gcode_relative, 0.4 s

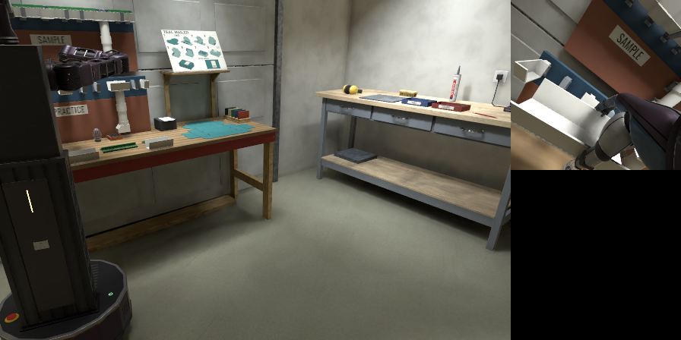R 590 -91 1114, 28 11 -95, 95 14 29, 71, tips 11 -1 105, 20 84 106, 5 81 106, -9 36 47, -18 35 43. Base. Camera -1419 -336 1301, 86 -35 -36, -38 -93 1

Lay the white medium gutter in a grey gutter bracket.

G91 G1 X52.6 Y60.1 Z25.1 A0.1 B-0.2 C3.8 S56.2
